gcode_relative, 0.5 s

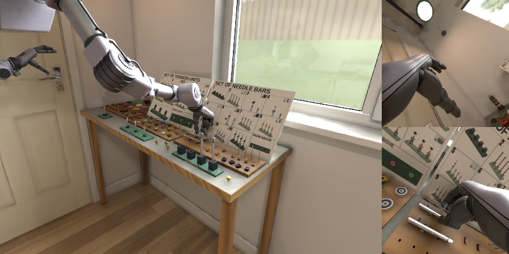R 399 -556 61, 3 8 -100, 94 -35 0, 22, tips 15 28 125, 22 66 125, 5 65 125, -11 40 66, -27 38 60. L 289 257 339, 92 -15 -37, -34 20 -92, 96, tips 15 12 123, 26 -105 124, 5 -106 125, -16 -106 122, -40 -102 103. Base. Camera -482 -909 434, 85 39 -35, 42 -91 1

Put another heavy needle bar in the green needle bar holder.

T1 G91 G1 X-0.8 Y0.6 Z-12.2 A0.4 B0.1 C0.0 S22.2
